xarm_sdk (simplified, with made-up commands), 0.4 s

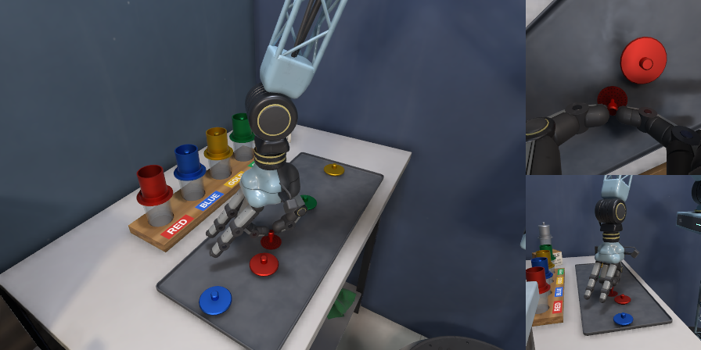R 560 282 36, 0 1 -100, 50 87 1, 7, tips 0 -17 158, 30 125 157, 0 13 160, -30 121 160. Camera 217 680 530, 56 -62 -55, -75 -66 -2
arm.set_servo_cartesian([560.0, 282.4, 36.2, 179.5, -0.1, 149.9])
arm.set_gripper_position(42)
arm.move_thumb(0.0, -17.4, 157.7)
arm.move_index(30.3, 125.0, 156.6)
arm.move_middle(0.0, 13.4, 160.0)
arm.move_ring(-30.3, 121.1, 160.2)

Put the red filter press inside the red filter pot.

arm.set_servo_cartesian([559.8, 282.0, 36.2, 179.4, 0.0, 149.9])
arm.set_gripper_position(0)
arm.move_thumb(0.0, -15.0, 155.5)
arm.move_index(30.3, 120.0, 160.6)
arm.move_middle(0.0, 6.5, 156.8)
arm.move_ring(-30.3, 121.9, 159.4)
